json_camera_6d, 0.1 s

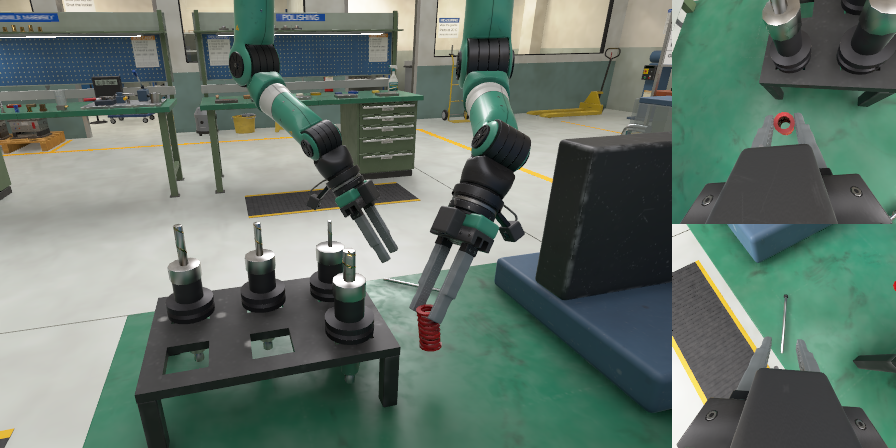R 99 51 826, 52 85 8, -43 34 -84, 36. L 124 114 583, -43 90 -6, -46 -15 88, 30. Base. Camera 426, -2 -93 -37
{"right": {"position": [0.099, 0.051, 0.826], "rotation": [0.740, -0.398, -0.542, -0.428, 0.343, -0.836], "gripper": 0.036}, "left": {"position": [0.124, 0.114, 0.583], "rotation": [-0.781, -0.404, -0.476, -0.455, -0.153, 0.877], "gripper": 0.030}, "base": [0.000, 0.000, 0.000]}

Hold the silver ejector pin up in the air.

{"right": {"position": [0.100, 0.055, 0.827], "rotation": [0.740, -0.398, -0.542, -0.428, 0.342, -0.836], "gripper": 0.036}, "left": {"position": [0.131, 0.109, 0.576], "rotation": [-0.661, -0.423, -0.620, -0.620, -0.157, 0.769], "gripper": 0.000}, "base": [0.000, 0.000, 0.000]}
